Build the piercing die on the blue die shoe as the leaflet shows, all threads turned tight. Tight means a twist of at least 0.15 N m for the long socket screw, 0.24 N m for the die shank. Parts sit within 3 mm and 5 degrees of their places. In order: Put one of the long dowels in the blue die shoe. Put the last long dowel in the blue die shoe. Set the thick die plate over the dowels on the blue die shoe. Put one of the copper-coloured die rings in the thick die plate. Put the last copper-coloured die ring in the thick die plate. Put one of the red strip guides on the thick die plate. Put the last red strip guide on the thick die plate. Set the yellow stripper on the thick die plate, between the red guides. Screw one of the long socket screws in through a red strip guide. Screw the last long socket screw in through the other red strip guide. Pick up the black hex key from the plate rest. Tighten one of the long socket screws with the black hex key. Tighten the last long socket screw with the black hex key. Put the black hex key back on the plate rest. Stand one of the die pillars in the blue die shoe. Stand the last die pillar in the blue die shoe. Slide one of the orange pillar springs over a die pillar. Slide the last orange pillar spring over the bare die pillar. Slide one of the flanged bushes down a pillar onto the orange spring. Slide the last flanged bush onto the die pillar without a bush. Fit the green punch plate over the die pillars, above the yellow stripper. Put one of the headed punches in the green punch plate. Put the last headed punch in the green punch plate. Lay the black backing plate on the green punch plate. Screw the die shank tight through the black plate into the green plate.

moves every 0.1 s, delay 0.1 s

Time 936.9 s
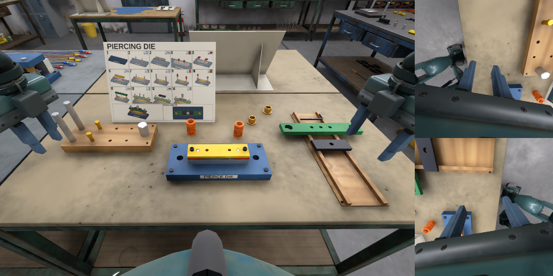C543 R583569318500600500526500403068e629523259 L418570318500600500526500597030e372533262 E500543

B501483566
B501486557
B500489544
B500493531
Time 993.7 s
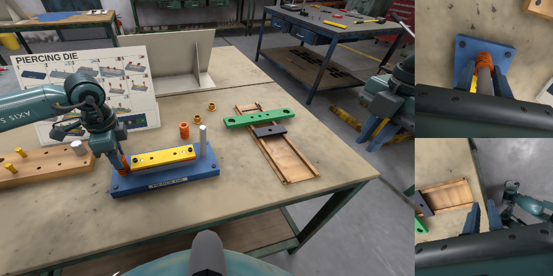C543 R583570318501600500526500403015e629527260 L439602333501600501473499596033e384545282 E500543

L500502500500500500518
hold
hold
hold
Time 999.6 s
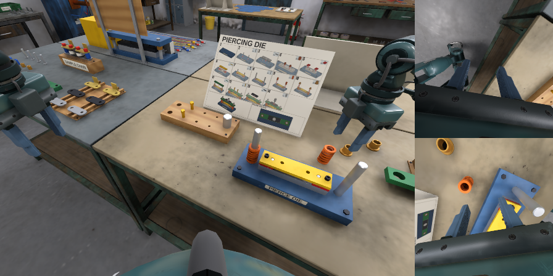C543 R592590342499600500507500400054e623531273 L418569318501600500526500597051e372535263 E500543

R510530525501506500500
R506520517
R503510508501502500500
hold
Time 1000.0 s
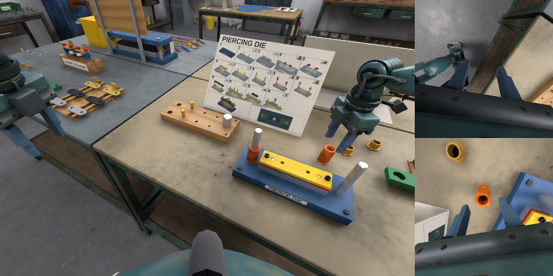C543 R595600350499600500501500400054e620533279 L418569318501600500526500597051e372535263 E500543

hold
hold
hold
hold
R500508500500499500500
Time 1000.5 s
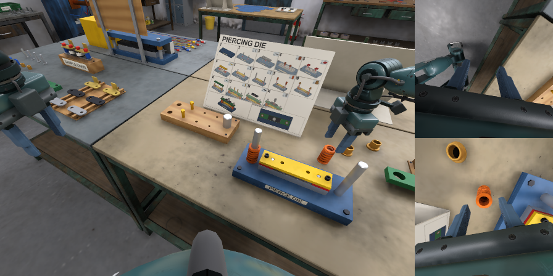C543 R595600350499600501501501400054e620533279 L418569318501600500526500597051e372535263 E500543

R500517500
R500521500500499500500
R500518500
R500510500
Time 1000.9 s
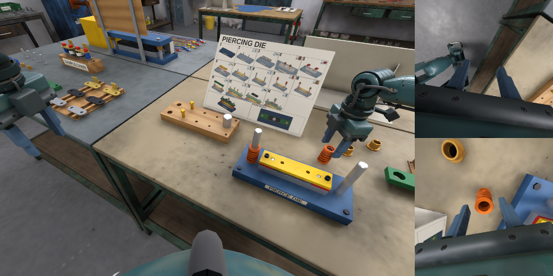C543 R595607350499600501502501400054e619536280 L418569318501600500526500597051e372535263 E500543

hold
hold
R500500500500500500460
R500500500500500500460
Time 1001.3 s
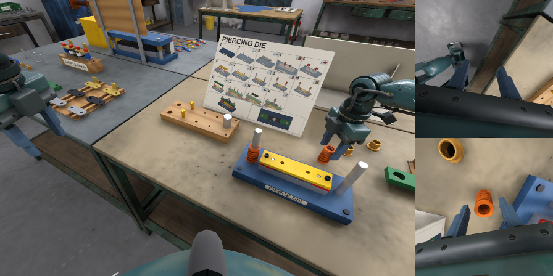C543 R595608350499600501502501400048e619536280 L418569318501600500526500597051e372535263 E500543

R500500500500500500460
R500500500500500500461
hold
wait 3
R499488499
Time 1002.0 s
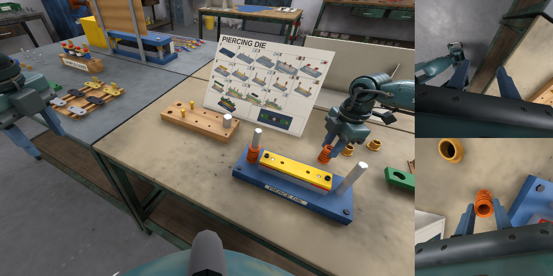C543 R595608350499600501502501400033e619536280 L418569318501600500526500597051e372535263 E500543

R499475497500501500500
R497459488500506500500
R494449478500510500500
R492443470500513500500
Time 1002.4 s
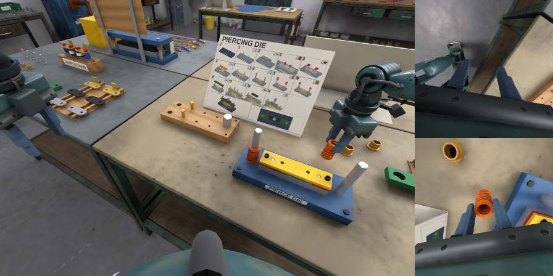C543 R594596346499600501497501400033e623532275 L418569318501600500526500597051e372535262 E500543

R491443464500516500500
R490445460499518500500e512486473
R490449458499518501500e510488475
R490463458499518501500e509494476
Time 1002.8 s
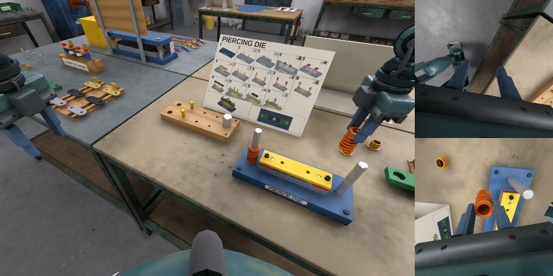C543 R591573331499600502474502403033e628526264 L418569318501600500526500597051e372535263 E500543

R490480461499518500500
R493497470499514500500
R495506479499509500500
R497507489
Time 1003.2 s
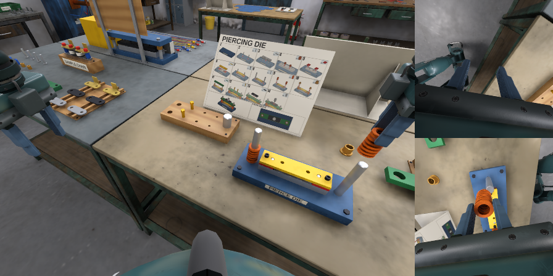C543 R587566317499600502454501411033e631528256 L418569318501600500526500597051e372535263 E500543

hold
R500501500
hold
hold
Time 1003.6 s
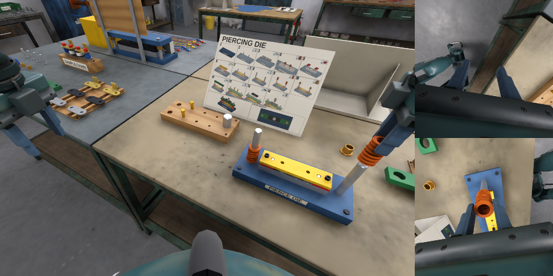C543 R587567315499600501452500412033e631528256 L418569318501600500526500597051e372535263 E500543

R500504500500501500500
R500508500
R500510500
R500511500
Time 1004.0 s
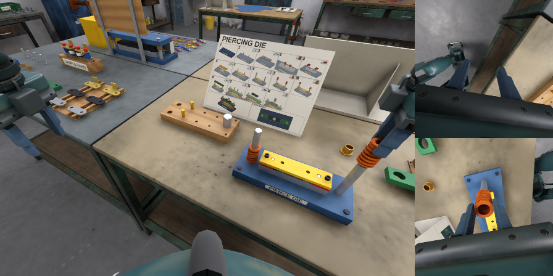C543 R587570315499600501451500413033e631529255 L418569318501600500526500597051e372535263 E500543

R499518499
R499525499
R500530500501500501500
R500533500
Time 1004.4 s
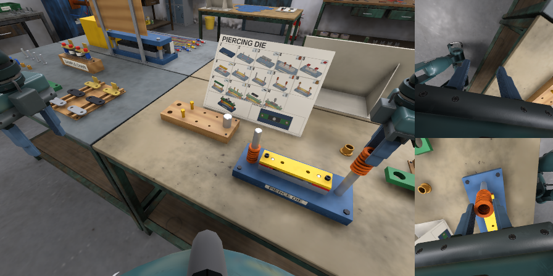C543 R587578315499600501451500413033e632532254 L418569318501600500526500597051e372535263 E500543

R500535500
R499535500
R499532500
R500529500e499503503
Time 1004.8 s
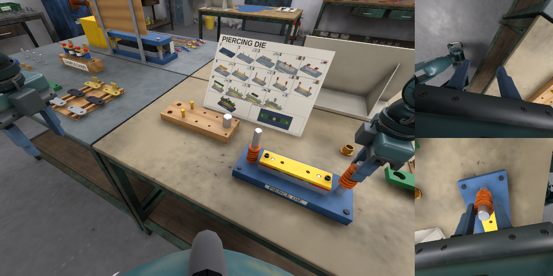C543 R587593315499600501451500413033e632535254 L418569318501600500526500597051e372535263 E500543

R500520500e498500504
R500513500
R499505500500500500500
hold
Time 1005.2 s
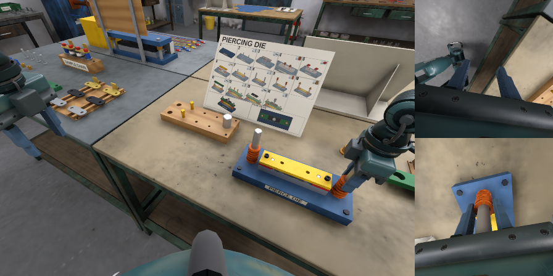C543 R587601316499600501451501413033e632535255 L418569318501600500526500597051e372535263 E500543

hold
R500503500500500500518
hold
hold
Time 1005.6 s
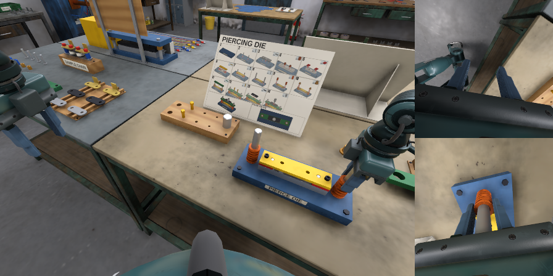C543 R587601316499600501451501413039e632535256 L418569318501600500526500597051e372535263 E500543

hold
R500499499
hold
hold
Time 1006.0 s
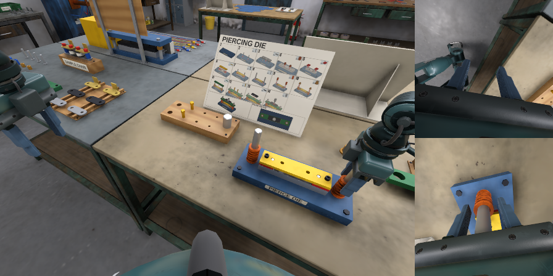C543 R587601315499600501451501413051e632535255 L418569318501600500526500597051e372535263 E500543

hold
R500490500
R500478500
R500466501
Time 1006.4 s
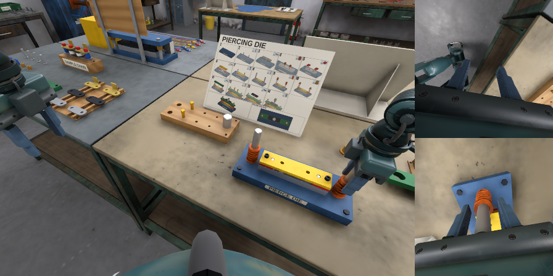C543 R587595315499600502451501413051e632535255 L418569318501600500526500597051e372535263 E500543

R500460501
R500457501
R502458503
R509469513
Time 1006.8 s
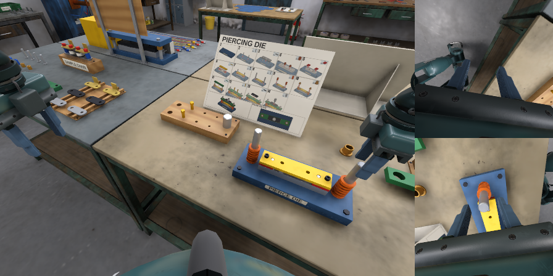C543 R587580316499600502451501413051e632532255 L418569318501600500526500597051e372535263 E500543

R518484525
R527504536e494495516
R532521542e493496518
R534533544
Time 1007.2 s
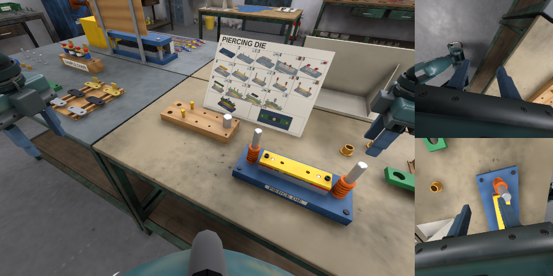C543 R599581332498600501451500413051e630530261 L418569318501600500526500597051e372535263 E500543

R533539543
R532542542
R532542541
R530539538
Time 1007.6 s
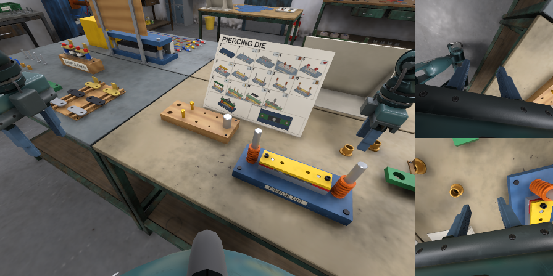C543 R610595347498600501451500413051e624533273 L418569318501600500526500597051e372535263 E500543

R526535534
R519527526
R512518517
R506509508
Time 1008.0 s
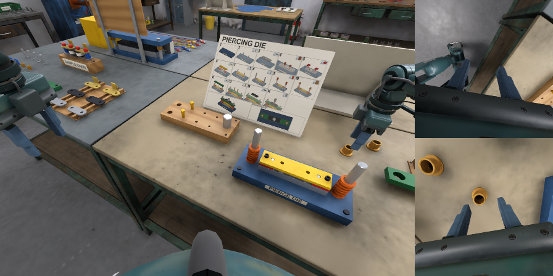C543 R618607358498600501451500413051e616538284 L418569318501600500526500597051e372535262 E500543

R503503503
hold
hold
R499510500500500500497
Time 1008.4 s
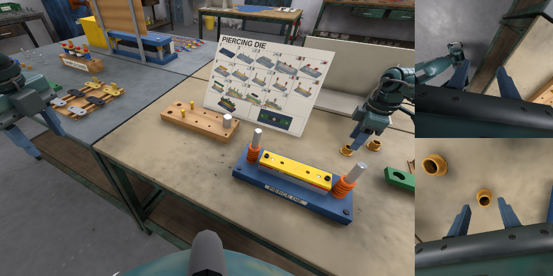C543 R619607359499600502451501413051e616539284 L418569318501600500526500597051e372535263 E500543

R499519499
R499523499
R499520500
R499512500
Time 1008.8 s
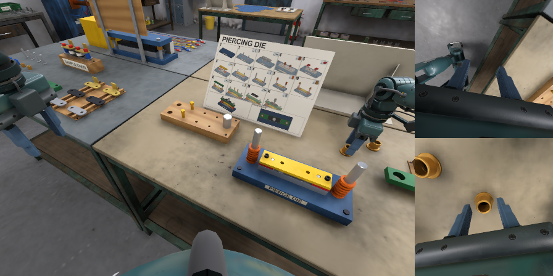C543 R619616359499600501451500413048e615542285 L418569318501600500526500597051e372535263 E500543

R500504500
hold
hold
R500500500500500499460
R500500500500500499460
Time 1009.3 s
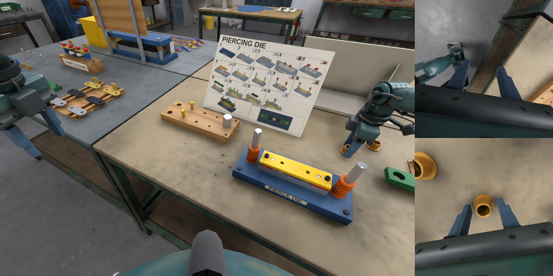C543 R619617359499600501451501413046e615543285 L418569318501600500526500597051e372535263 E500543

R500500500500500500460
R500500500500500500463
hold
hold
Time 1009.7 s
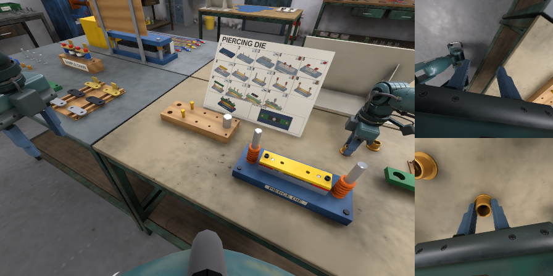C543 R619617359500600502451501413027e615543285 L418569318501600500526500597051e372535263 E500543

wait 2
R499489500
R494478499
R478468497
R461465494e505479493
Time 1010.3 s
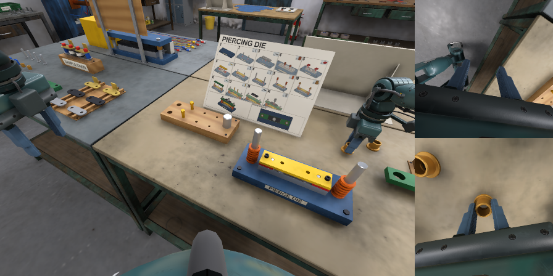C543 R617611358500600502451501413027e617539284 L418569318501600500526500597051e372535263 E500543

R448466492e502478496
R441469490
R438471489
R437472489
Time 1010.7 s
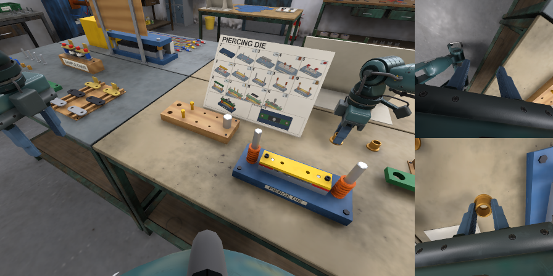C543 R591596354500600502451502413027e616531283 L418569318501600500526500597051e372535263 E500543

R437472489
R436472490e482483515
R436472490e478481517
R438473490e475482518
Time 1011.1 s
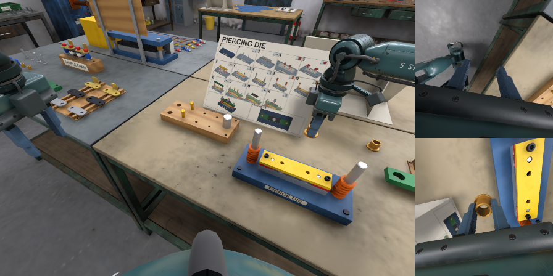C543 R568585350500600501451501413027e610524288 L418569318501600500526500597051e372535263 E500543

R440474490
R443476491
R454483492499501500500
R465490494
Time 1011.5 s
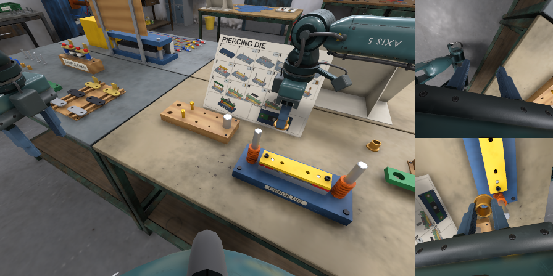C543 R544575346500600501451501413027e598518296 L418569318501600500526500597051e372535263 E500543

R476501496
R483508497
R491508498
R496503500
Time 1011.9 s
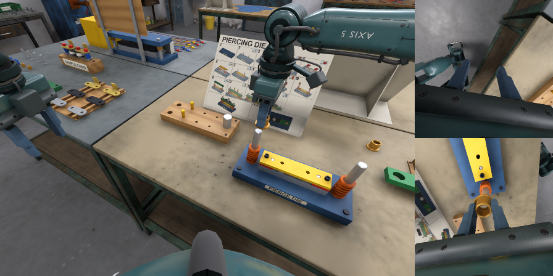C543 R534576344500600500450500413027e594519298 L418569318501600500526500597051e372535263 E500543

hold
hold
R501504500
R501509500501500501500
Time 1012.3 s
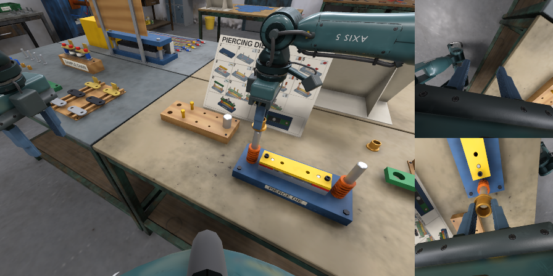C543 R534576344500600500450500413027e594519299 L418569318501600500526500597051e372535263 E500543

R501511500
R501511500500500500500
R500518500
R499525500e498508503
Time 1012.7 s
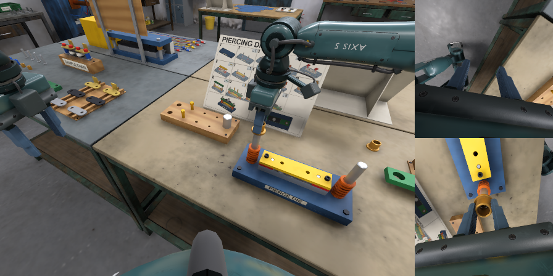C543 R534582344499600501450500413027e594522299 L418569318501600500526500597051e372535263 E500543

R500530500e498508503
R500528500e499510503
R500521500
R500513500
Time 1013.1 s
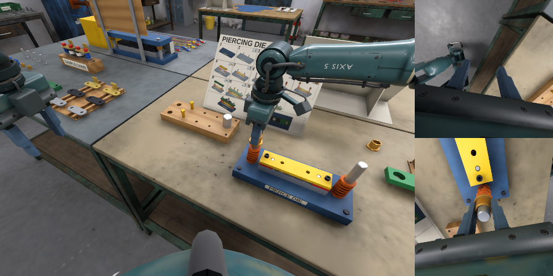C543 R534594344499600500450500413027e594526300 L418569318501600500526500597051e372535263 E500543

R500506500
hold
hold
R500502500500500500518
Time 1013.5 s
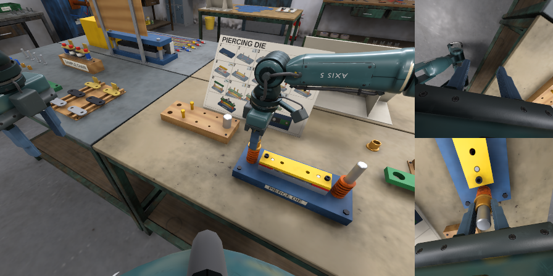C543 R534595345499600501450500413027e594526300 L418569318501600500526500597051e372535263 E500543

hold
hold
hold
hold
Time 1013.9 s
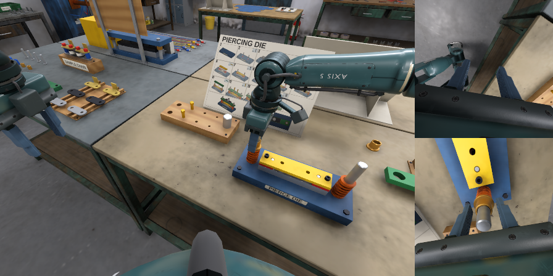C543 R534595344499600501450501413045e594526300 L418569318501600500526500597051e372535263 E500543

hold
R500490500500500500503
R500478500
R499466500
R501460501500501500500
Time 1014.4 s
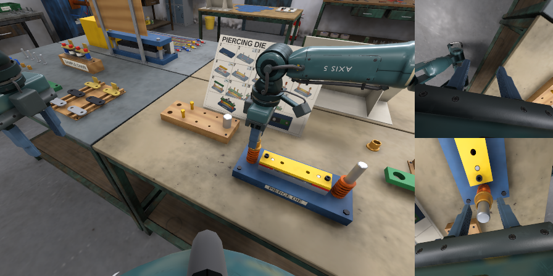C543 R534587344499600501450501413048e594523299 L418569318501600500526500597051e372535263 E500543

R508462502500503500500
R517469503501507499500
R532486506502513499500
R546502508503518499500
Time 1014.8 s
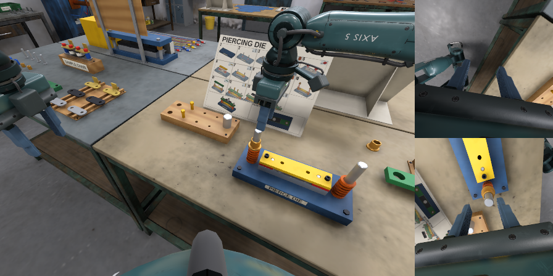C543 R544575346500600503439503421048e598518296 L418569318501600500526500597051e372535263 E500543

R555513510503521499500e528505481
R557516510503523499500
R557517510504523499500
R557518510504523499500
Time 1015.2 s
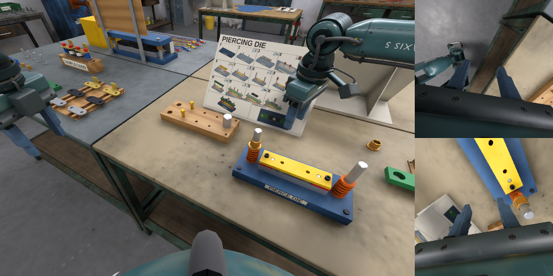C543 R567581351503600508417507445048e610521287 L418569318501600500526500597051e372535263 E500543

R557518510504523500500
R556518510505522500500
R557518510505522500500
R557518510505522500500e512508488
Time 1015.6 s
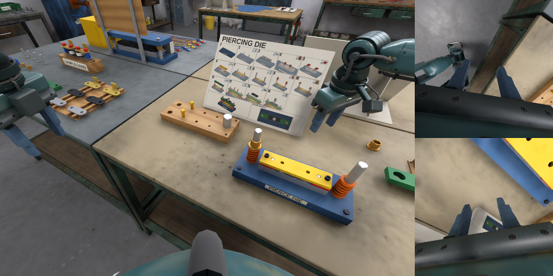C543 R588588354505599512405508471048e618527280 L418569318501600500526500597051e372535263 E500543

R557518510505523501500
R556517511506522501500
R556518510505522501500
R555517510505522501500
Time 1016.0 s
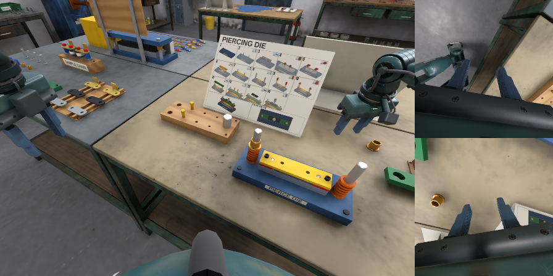C543 R612596359508598517400507504048e621531277 L418569318501600500526500597051e372535263 E500543

R556517510506522502500
R556518510506522502500
R552517510506520502500
R546514510505518502500
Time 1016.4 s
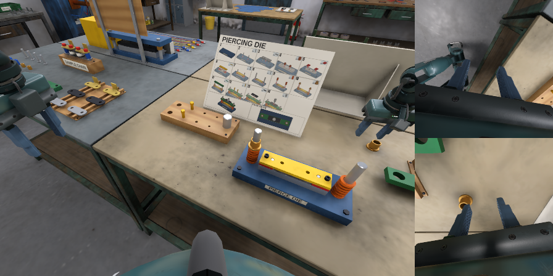C543 R635603363511597521407502536048e621536278 L418569318501600500526500597051e372535263 E500543

R534510507504513501500
R521507505503509500500
R510503503502504500500
hold
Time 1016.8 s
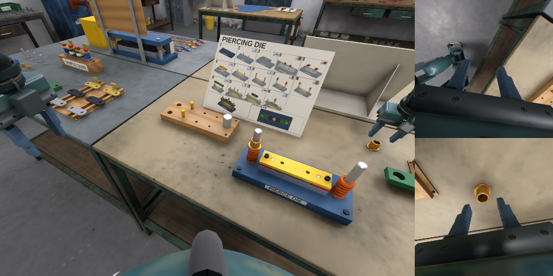C543 R646607365512596524413499549048e619540281 L418569318501600500526500597051e372535263 E500543

hold
hold
R499510499
R498520498
R498524498
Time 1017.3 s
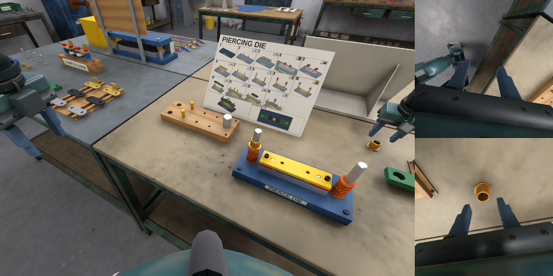C543 R646611365512596524413499549048e619541281 L418569318501600500526500597051e372535263 E500543

R499520500
R500512500
hold
R500500500
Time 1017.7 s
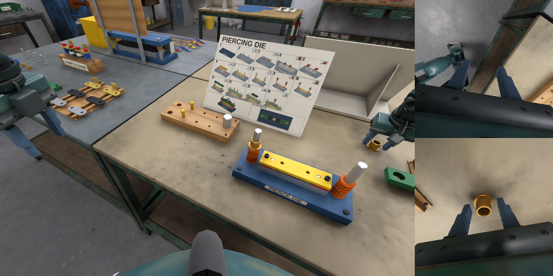C543 R646616365512596524413499549048e618544282 L418569318501600500526500597051e372535263 E500543

hold
R500500500500499500460
R500500500500499500460
R500500500500500500460
R500500500500501500463
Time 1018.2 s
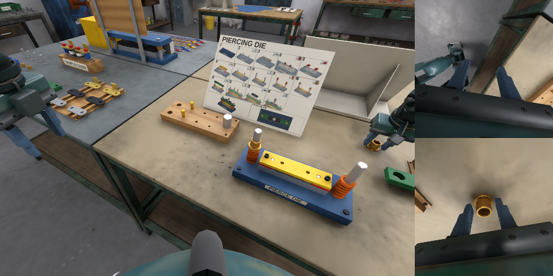C543 R646616365512596524412499548033e618544282 L418569318501600500526500597051e372535263 E500543

hold
hold
hold
hold
R499489499500499500500
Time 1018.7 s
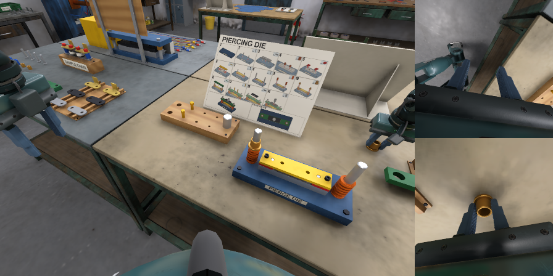C543 R646616365512596524413499549027e618544282 L418569318501600500526500597051e372535263 E500543

R495477496499496500500e507484492 Le500501500
R485467488498488500500
R473465478497480500500
R466467470496474501500
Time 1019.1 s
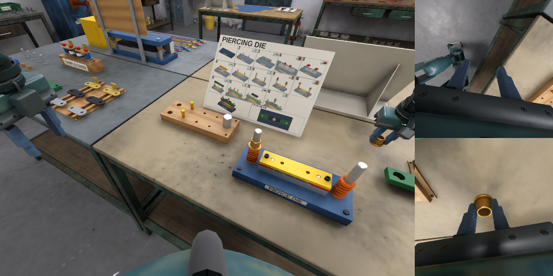C543 R640604360509597524406501534027e624537274 L418569318501600500526500597051e372535263 E500543

R461470467496470501500
R459472466496469501500
R459473466497469501500
R458473466498468502500
